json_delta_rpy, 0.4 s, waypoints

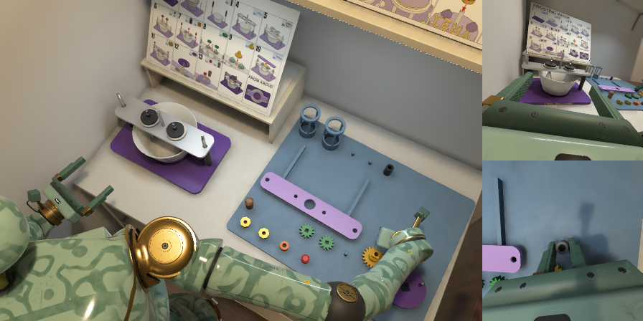R 20 -773 856, 29 -23 -93, -60 -80 0, 26. L 390 -64 979, 48 -88 4, -88 -48 -1, 110. Base. Camera -190 -333 2025, 43 -9 -90, -29 -96 -4

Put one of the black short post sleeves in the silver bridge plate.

{"right": {"position": {"x": 0.9, "y": 0.4, "z": 11.5}, "rotation": {"roll": 0.0, "pitch": 0.0, "yaw": 0.5}, "grip": 0.00}, "left": {"position": {"x": 0.0, "y": 0.0, "z": -0.1}}, "base": {"forward": 0.1, "left": 0.1, "turn_left": 0.0}}
